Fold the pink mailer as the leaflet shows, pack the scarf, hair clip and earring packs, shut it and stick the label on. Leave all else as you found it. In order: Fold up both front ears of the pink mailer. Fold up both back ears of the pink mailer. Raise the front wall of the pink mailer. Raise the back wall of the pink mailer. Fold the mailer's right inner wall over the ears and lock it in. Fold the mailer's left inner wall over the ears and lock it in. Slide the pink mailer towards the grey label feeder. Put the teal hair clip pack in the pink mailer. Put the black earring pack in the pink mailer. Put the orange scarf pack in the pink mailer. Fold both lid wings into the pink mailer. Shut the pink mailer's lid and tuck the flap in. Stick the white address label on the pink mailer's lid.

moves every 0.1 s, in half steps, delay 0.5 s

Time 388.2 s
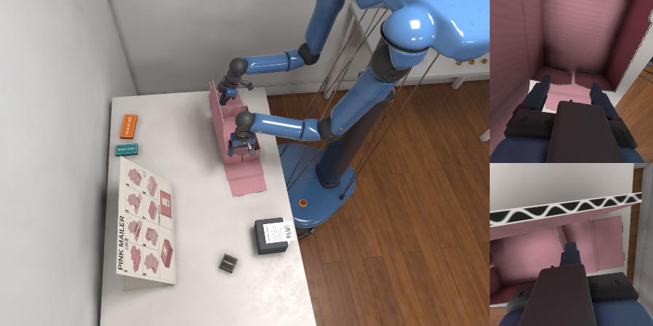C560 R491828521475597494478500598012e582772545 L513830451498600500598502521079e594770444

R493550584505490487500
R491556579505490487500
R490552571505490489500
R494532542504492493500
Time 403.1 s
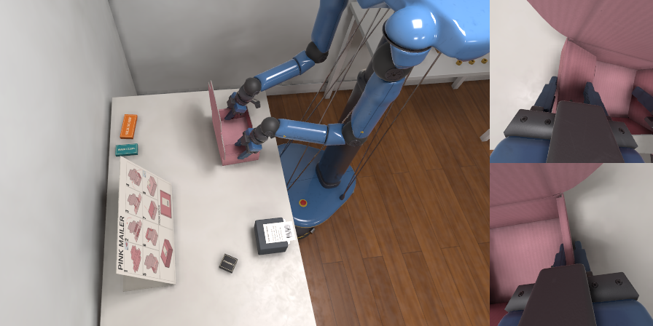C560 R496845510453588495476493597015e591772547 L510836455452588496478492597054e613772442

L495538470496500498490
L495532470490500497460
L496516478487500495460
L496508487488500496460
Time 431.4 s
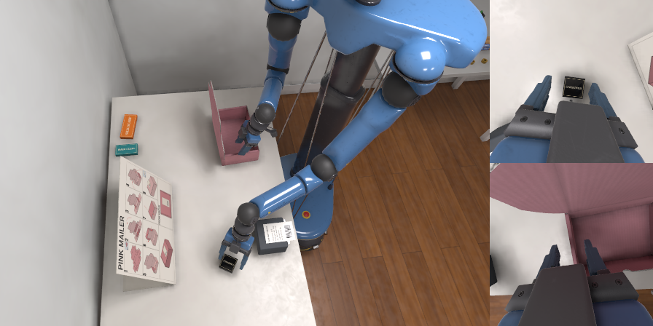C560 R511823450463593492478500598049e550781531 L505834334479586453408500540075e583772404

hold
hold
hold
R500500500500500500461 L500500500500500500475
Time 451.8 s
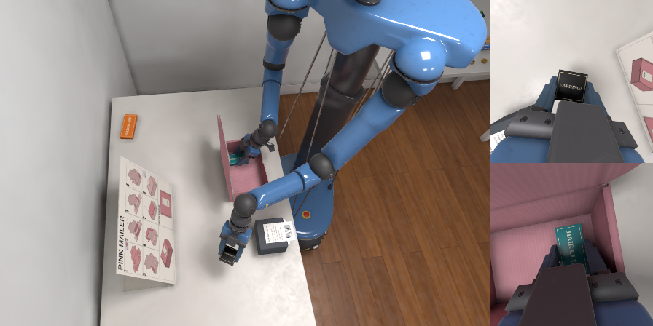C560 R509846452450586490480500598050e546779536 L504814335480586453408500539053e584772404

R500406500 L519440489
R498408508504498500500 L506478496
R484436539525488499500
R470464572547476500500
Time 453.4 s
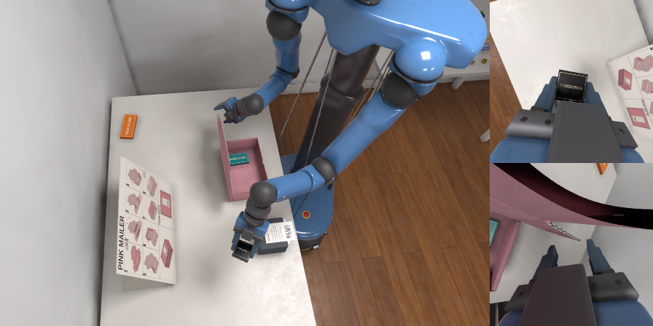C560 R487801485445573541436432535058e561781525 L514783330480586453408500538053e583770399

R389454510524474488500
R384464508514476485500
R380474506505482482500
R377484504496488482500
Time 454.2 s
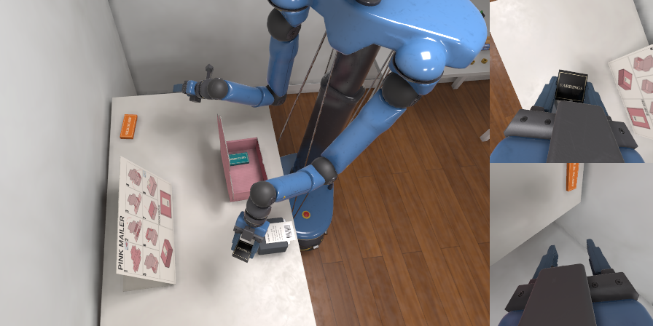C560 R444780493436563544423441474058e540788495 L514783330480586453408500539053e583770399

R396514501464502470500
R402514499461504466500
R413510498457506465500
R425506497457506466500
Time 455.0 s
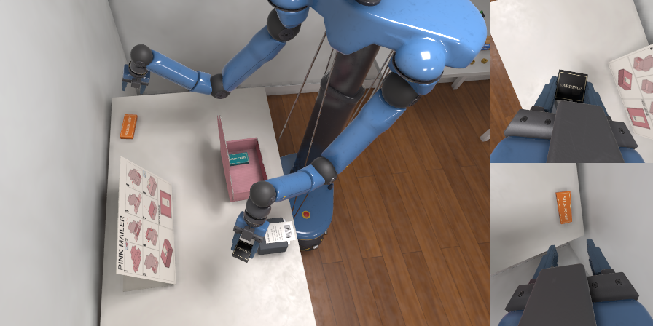C560 R397783493471596507404472492058e483766493 L514783330480586453408500539053e583770399

R481492497482502486500
hold
hold
hold
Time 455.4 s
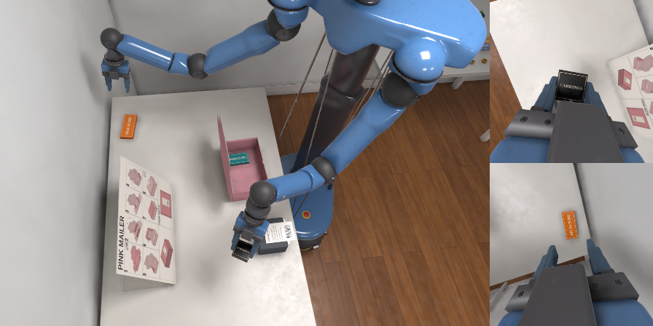C560 R386783492494598480400494499058e466747500 L514783330480586453408500539053e583770399

hold
L500500500
R500506500 L500506500
R500516500e500516500 L500516500e499516502
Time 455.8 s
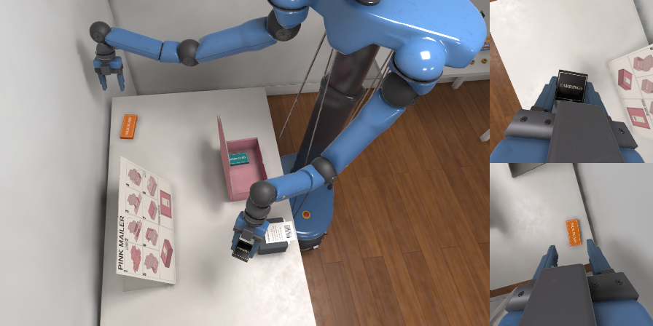C560 R383782492500596473400500500058e462739502 L514783330480586453408500538053e583770399

R500526500e500530500 L502526501e499530502
R500536500e500538500 L502536501e499538502
R500544500e500540500 L500544500e501540503
R502550501e502542501 L500550500e503542504
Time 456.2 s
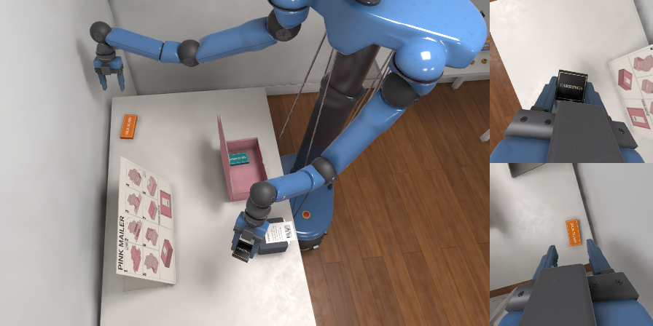C560 R383782491500596473400500500058e462740502 L514784330480586453408500539053e583770399

R500542500e500540500 L500542500e501540503
R500538500e500538500 L500538500e500540500
R502536501e500538500 L500534500e498538499
R502538501e500538500 L502536501e499538502
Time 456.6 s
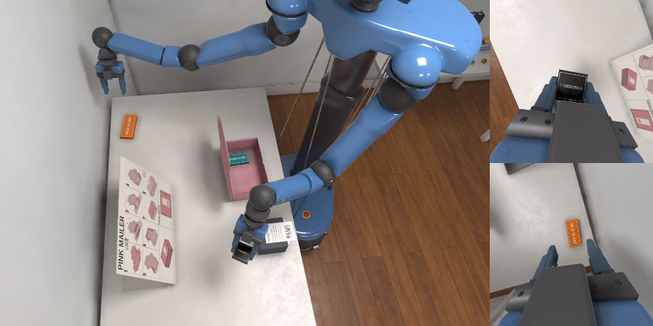C560 R383791491500596473400500500058e462747502 L514792330480586453408500538053e584778399

R500536500e500536500 L502536501e499538502
R500534500e500538500 L500536500e500538500
R500536500e500538500 L500536500e498538499
R500540500e500538500 L500538500e500540500
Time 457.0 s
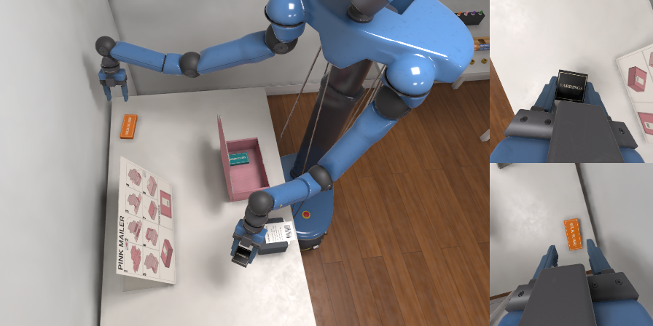C560 R383800492500596473400500500058e462756502 L514802330480586453408500538053e584787399

R500538500e500538500 L500538500e500540500
R500536500e500538500 L502536501e500540500
R502538501e500540500 L502538501e499540502
R503538499e500540500 L500538500e500540500
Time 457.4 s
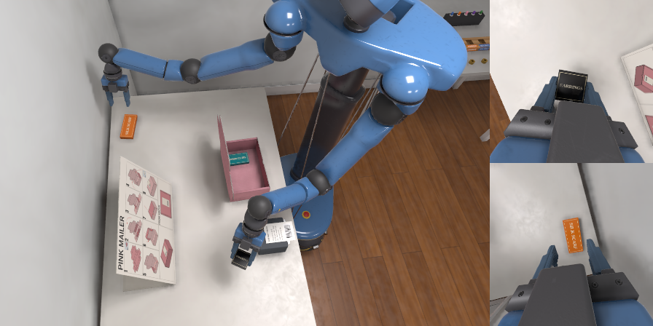C560 R383808492500596473400500500058e462765502 L514810330480586453408500538053e584795399

R500536500e500538500 L500538500e500538500
R500536500e500536500 L500536500e500538500
R500536500e500538500 L500538500e500538500
R502534501e500538500 L500534500e498538499
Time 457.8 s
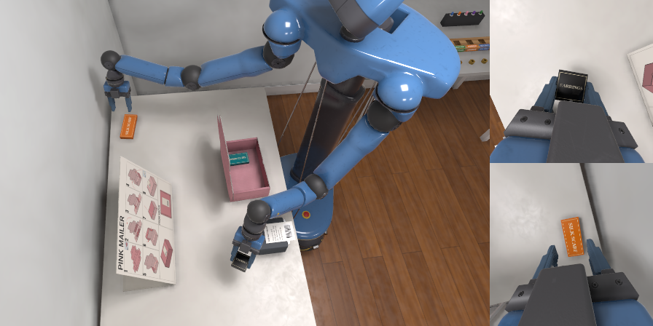C560 R383817492500596473400500500058e462774502 L514819330480586453408500538053e584804399

R500526500e497536501 L502526501e496536498
R500516500e497524501 L502514501e496524498
hold
hold
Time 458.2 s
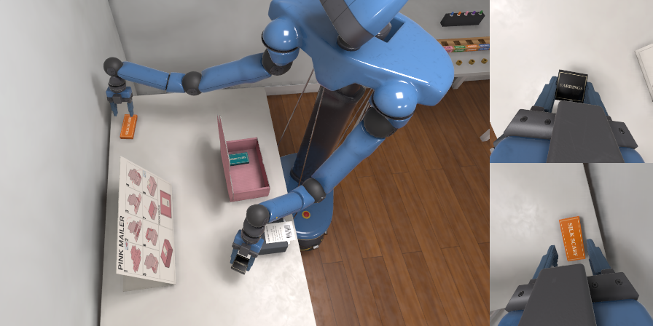C560 R383826491500596473400500500058e462782502 L514828330480586453408500538053e584813399

hold
hold
hold
R500502500498500499520
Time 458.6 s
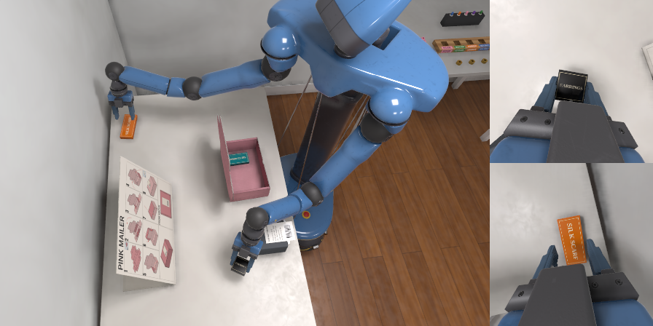C560 R383830491500596473400500500058e462788502 L514831330480586453408500538053e583818399

R501502498
R500500500
R500500500
hold
hold
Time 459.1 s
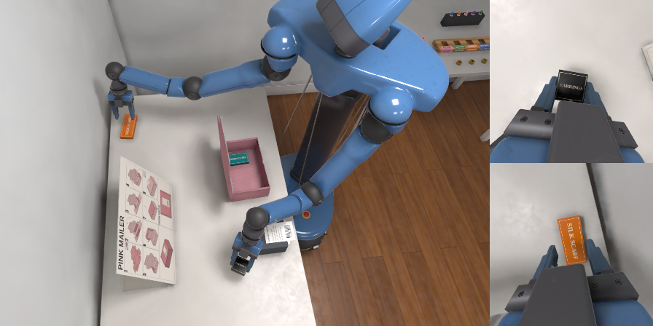C560 R383830491500596473400500500058e462787502 L514831330480586453408500538053e583818399

R500500500 L500500500
hold
hold
R500528504500502500500
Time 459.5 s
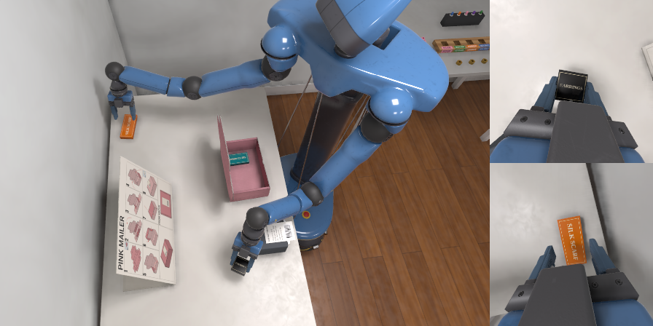C560 R383830491500596472400500500078e462787502 L514831330480586453408500538053e583818399

R500558509
R501568507
R500560504
R501544503
R500528500
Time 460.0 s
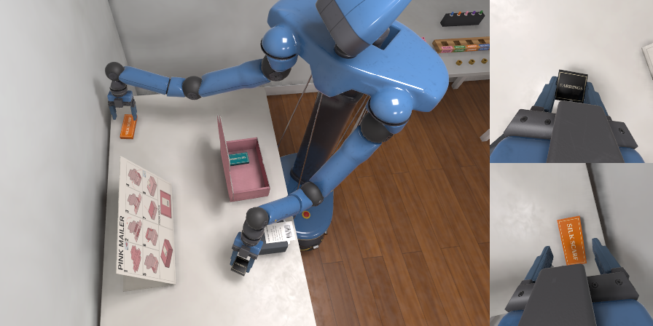C560 R383832492500596472400500501078e462788502 L514831330480586453408500538053e583818399

R500512500
R500502500
hold
hold
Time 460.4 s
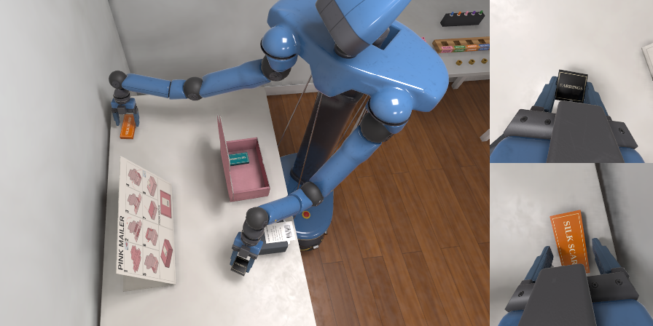C560 R383846493500596472400500501078e463789503 L514831330480586453408500538053e583818399

R500498500500500500475 L514480525498526499500
L529460549498554499500
R502498501 L536454557500562500500
L534456556500558500500
L520474535500536500500
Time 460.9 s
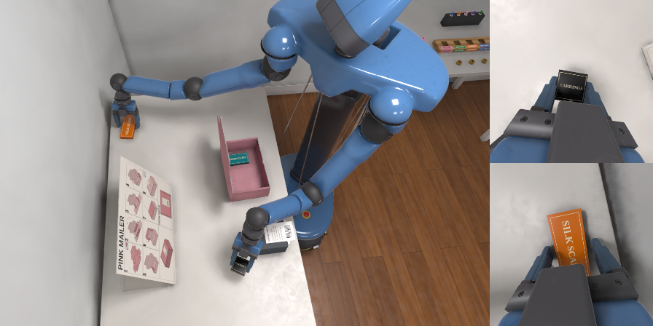C560 R383847493500596472400500501078e463789503 L514831330480586453408500538053e583818399

R500498500 L505492512
R498490499
R500480500500500500495
R500462500
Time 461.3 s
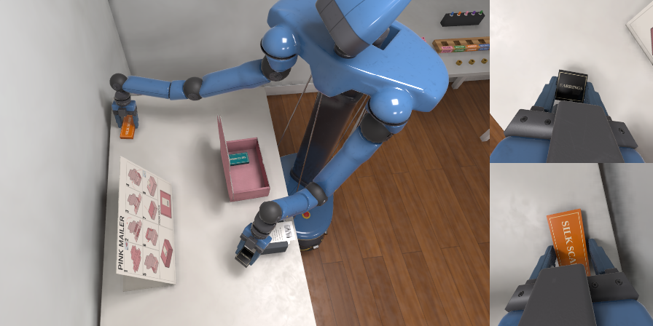C560 R383847493500596472400500501057e463789503 L520823340464585462428501570053e591823401

R502446501 L502498501500502500500
R500434500
R500438500
R500462500
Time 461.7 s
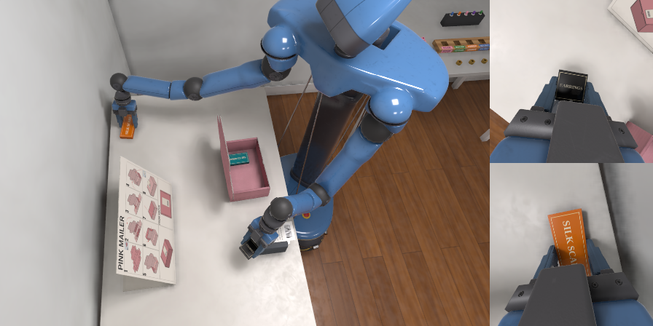C560 R383846493500596472400500501056e463789503 L521821343461586466436501577053e592823401

hold
hold
hold
hold
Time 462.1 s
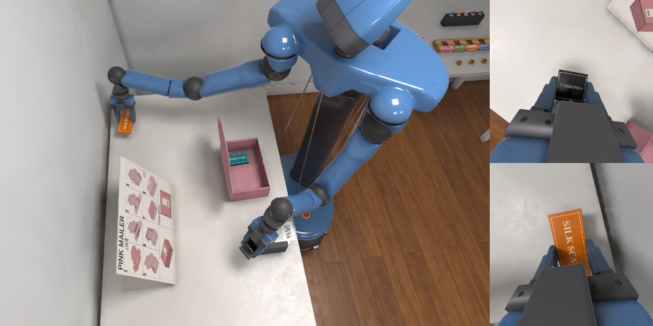C560 R383834493500596472400500501056e462787503 L522821343460586467437501577053e592823401

R502498501
hold
hold
hold
R500496500 L500496500
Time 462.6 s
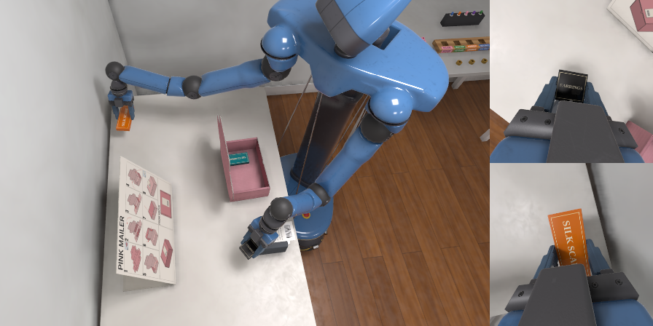C560 R383831493500596472400500501056e462787503 L521821343460586467437501577053e592823401

R500488500e500490500 L500490500e500490500
R500478500e500478500 L501478498e500478500
R500466500e500466500 L503468499e502466501
R502458501e500460500 L502458501e500460500
R502450501e500458500 L502450501e496456498
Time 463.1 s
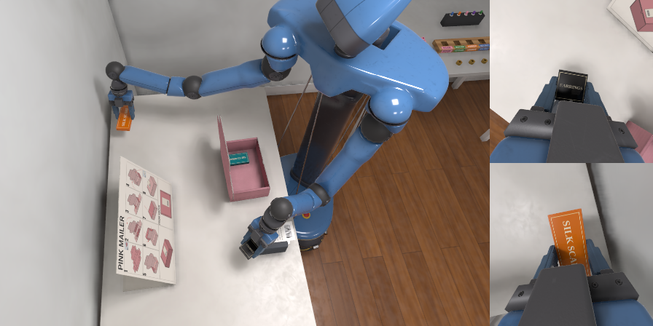C560 R383831493500596472400500501056e462787503 L521821343460586467437501577053e591823401

R500448500e498458499 L500448500e495456497
R500454500e498458499 L500456500e496458498
R500460500e500460500 L500460500e500460500
R502464501e500462500 L500462500e502462501
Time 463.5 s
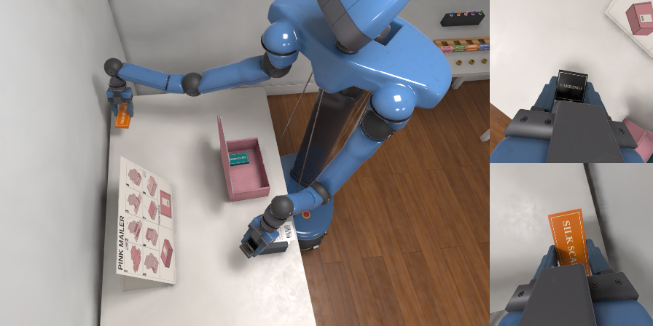C560 R383824493500596472400500501056e462780503 L522814343460586467437501577053e591816401

R502460501e500462500 L502460501e500462500
R502462501e500462500 L502462501e502462501
R500460500e500460500 L500462500e500460500
R500458500e500460500 L500460500e500460500
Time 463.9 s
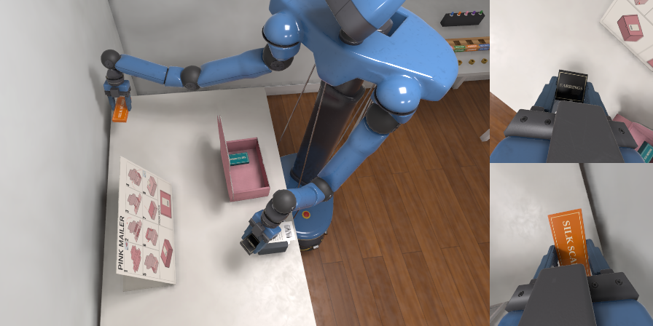C560 R383813493500596472400500501056e462771503 L521804343460586467437501577053e591807400

R500460500e500462500 L500460500e500460500
R500462500e501462498 L500462500e502462501
R503462499e500462500 L502462501e502462501
R502458501e500460500 L502460501e500460500
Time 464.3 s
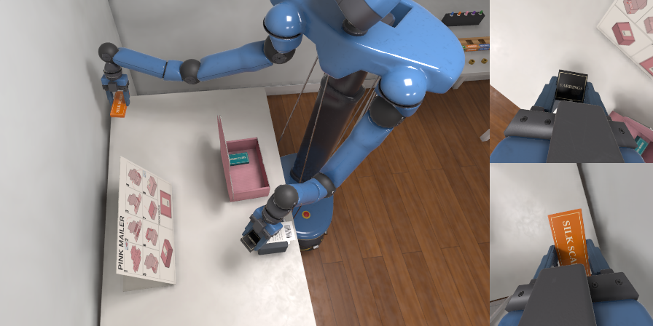C560 R383805493500596472400500501056e462762503 L522795343460586467437501577053e591798400

R500460500e500460500 L502460501e500460500
R500460500e500460500 L500460500e500460500
R500458500e500460500 L500460500e500460500
R500462500e500462500 L500462500e502462501
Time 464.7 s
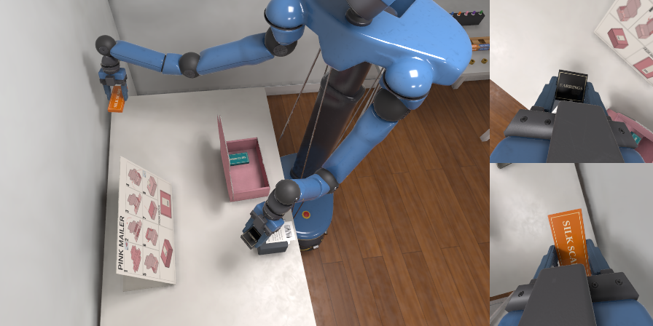C560 R383796493500596472400500501056e462753503 L521786343460586467437501577053e591789400

R502472501e503464499 L502472501e504466505
R502484501e503476499 L502484501e504476505
hold
hold
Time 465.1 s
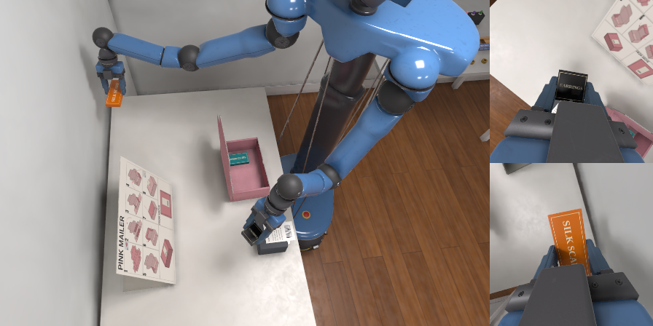C560 R383787493500596472400500501056e462744503 L521777343460586467437501577053e591780400

hold
hold
hold
B499501498
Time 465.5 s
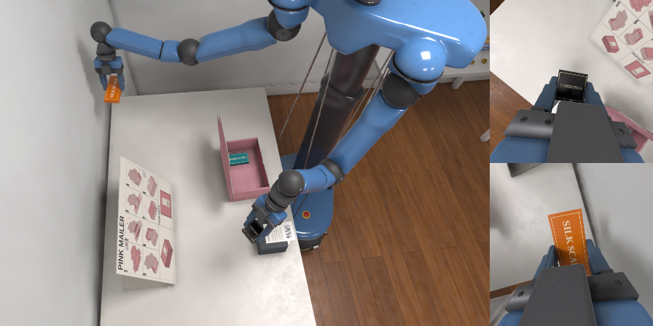C560 R383783493500596472400500501056e462739503 L522773343461586467437501577053e592775401

B495504490
B488510476
L504496502 B480516462
B474521450
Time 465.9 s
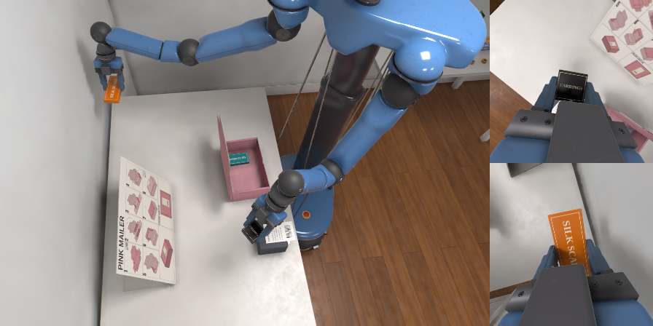C560 R383783493500596472400500501056e462739503 L521773343461586467437501577053e592775401

B469526440
B466529434
B465530431
B466529431
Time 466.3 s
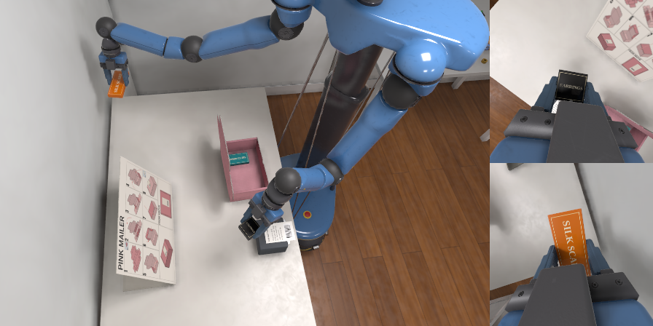C560 R390784508499596473400501508056e470739513 L517774349459586470442501581053e592775403

B469528435
B472525442
B476520451
B482515463
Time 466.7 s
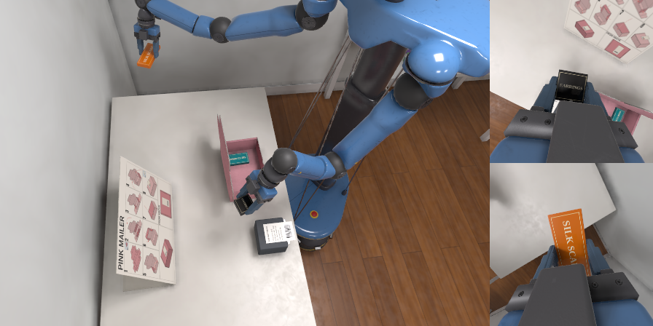C560 R420783553492596473404500527056e498739542 L513773372453586478459501591053e596775409

B489509478
hold
hold
hold
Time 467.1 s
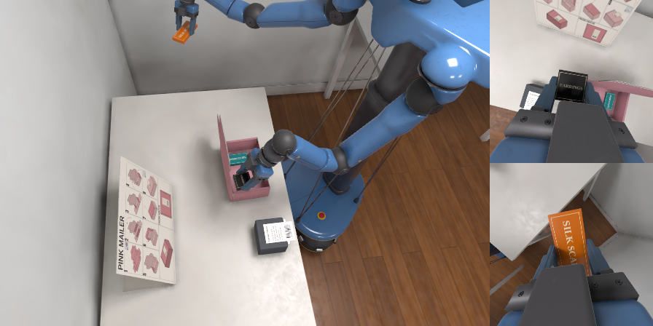C560 R453783587487596475410500545056e528739562 L512773391450585487477501597053e600775413

hold
hold
hold
hold
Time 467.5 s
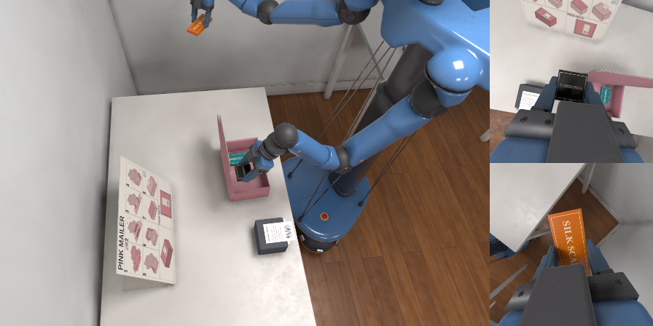C560 R461783593486596475412500548056e535739565 L512773396449585489480501598053e601775414

hold
hold
hold
L504544522
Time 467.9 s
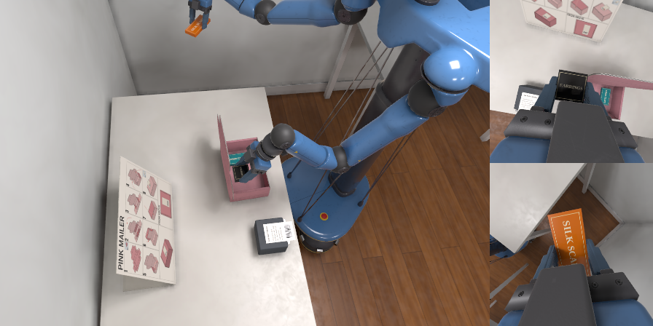C560 R460783593487596475412500548056e535739565 L512773396449586489480501598053e601775414

L510588546
L507602553
L499602554
L498604553
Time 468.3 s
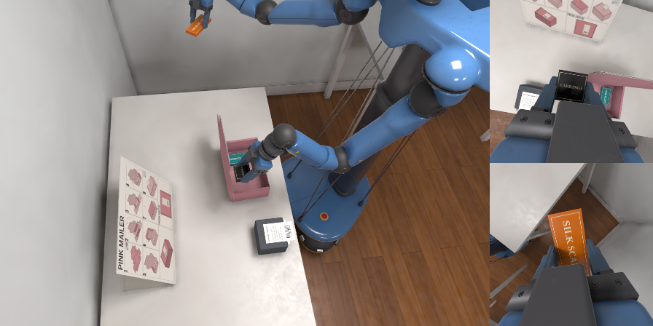C560 R460783593487596475412500548056e535739565 L512773396449586489480501598053e601775414

L499604551
L506606546
L511600539
L509560522502500501500
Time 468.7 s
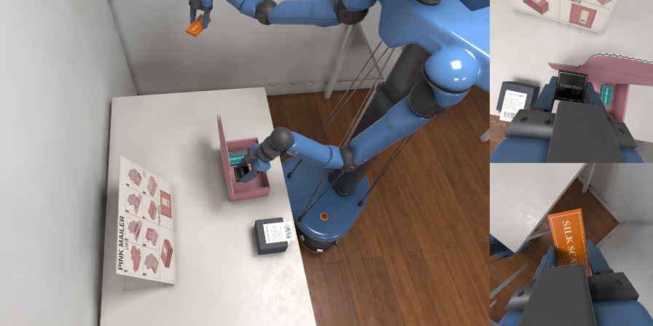C560 R461783593487596475412500548056e535739565 L513795406450586489480501598053e613781420

L505518507
hold
hold
hold
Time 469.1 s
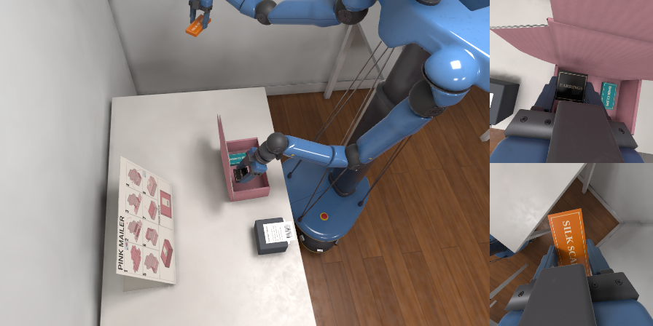C560 R460783593487596475412500548056e535739565 L513818417450586489480501598053e621784423

hold
L499498497
hold
hold
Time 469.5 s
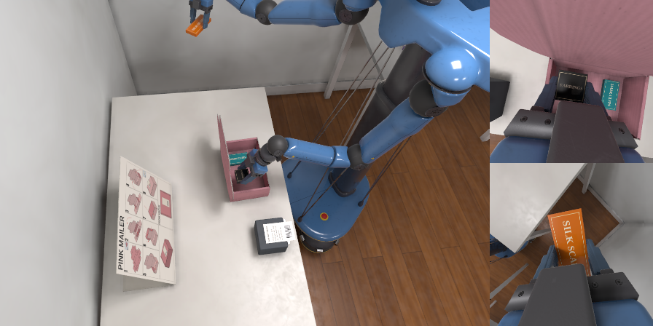C560 R461783593487596475412500548056e535739565 L514821418449586490480500598053e622785423

L500498500
hold
hold
L500526500
L499554502
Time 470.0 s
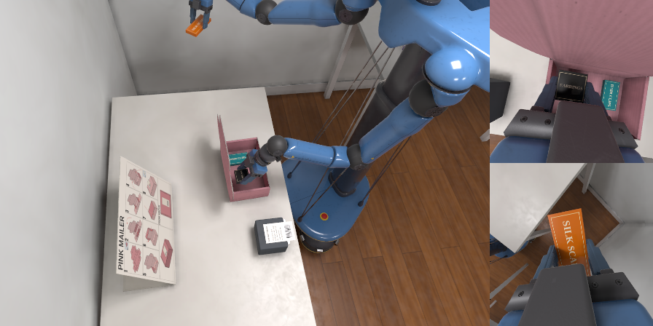C560 R461783593487596475412500548056e535739565 L513820417449586490480500598053e622785423

L499566502
L502568501
L502570501
L502566501
L502548501
L503528499
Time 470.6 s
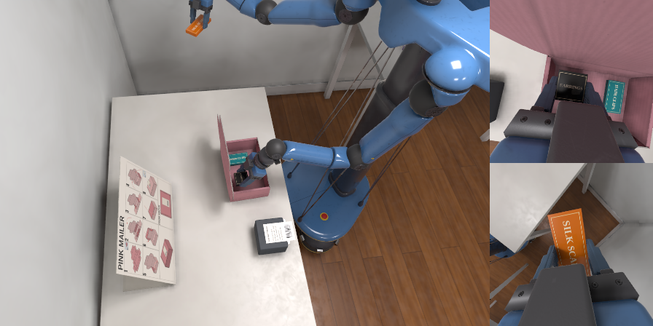C560 R461783593487596475412500548056e535739565 L513830418449586490480500598053e623785423

L501512498
hold
hold
R515524467501508503500 L500500500500500500510
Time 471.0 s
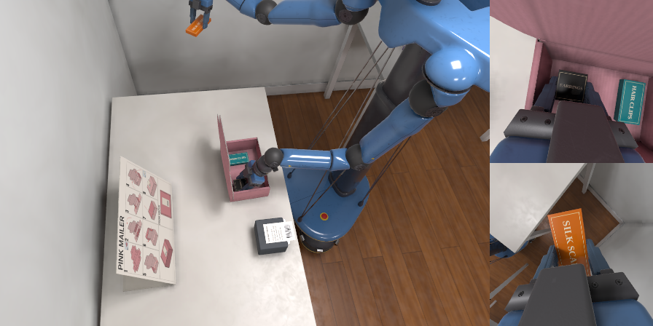C560 R461783593487596475412500548056e535739565 L513844418449586490480500598053e623785423

R528548433502516505500 L500500500500500500508
R539558412502520505500 L500494500
R547552400502522505500 L501484498
R553548392502522505500 L500460500
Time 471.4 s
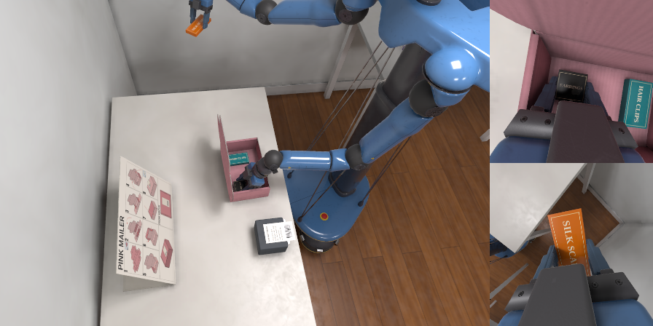C560 R461783593487596475412500548056e535739565 L513846418449586490480500598053e622785423

R554542391502520505500 L502430501
R555536389503518504500 L502410501
R556530387501518503500 L500404500
R554526386501518503500 L508416480
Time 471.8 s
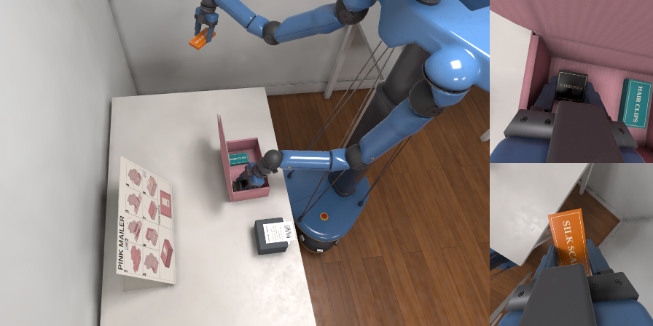C560 R468794575479596480420495560056e548763551 L513844418449586490480500598061e623785423

R553524383501516503500 L526444441
R551520383501516503500 L540480408
R552518381501516503500 L547510391
R552516381499516502500 L538518414
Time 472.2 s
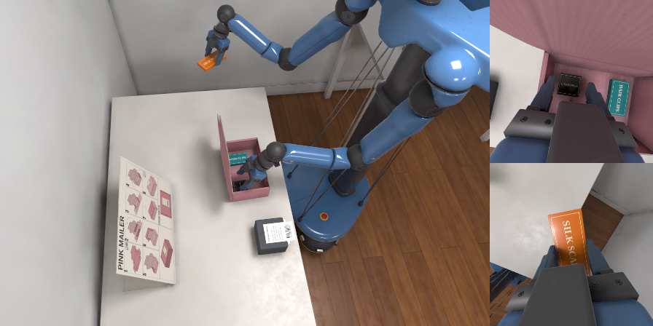C560 R481803550473595486431491572056e565779534 L513826418449586490480500598061e623785423

R548516381499516502500 L518510460
R546516380497514501500
R543516381497514501500
R541514377497514501500
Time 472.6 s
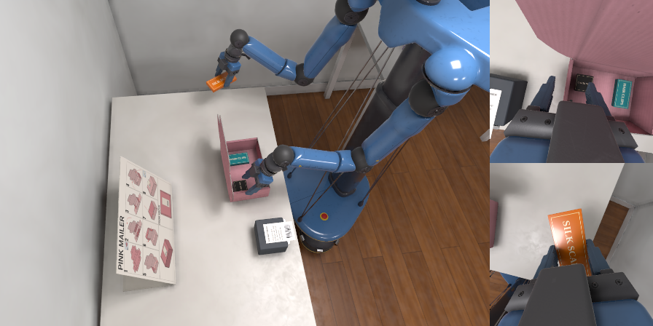C560 R493807524469595491441488580056e583786523 L521820400449586490481500598061e628786420

R538512373496514498500
R536514373496514498500
R533514371496514498500
R528514371496514495500
